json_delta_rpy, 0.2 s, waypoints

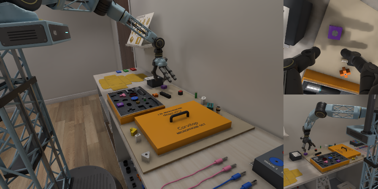R 731 424 850, 0 -2 -100, 51 -86 2, 47, tips 0 -37 176, 30 125 156, 0 34 178, -30 125 156. Base. Camera 353 -745 1242, 17 91 -39, 97 -22 -9

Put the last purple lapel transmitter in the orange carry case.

{"arm": {"position": {"x": 30.9, "y": 5.6, "z": -19.2}, "rotation": {"roll": 0.6, "pitch": -0.6, "yaw": -5.9}, "grip": 0.32, "thumb": {"thumb_x": 0.0, "thumb_y": -0.2, "thumb_z": 0.1}, "index": {"index_x": 0.0, "index_y": -0.5, "index_z": 0.2}, "middle": {"middle_x": 0.0, "middle_y": 0.3, "middle_z": 0.2}, "ring": {"ring_x": 0.0, "ring_y": -0.3, "ring_z": 0.0}}, "base": {"forward": 0.1, "left": 0.0, "turn_left": 0.0}}
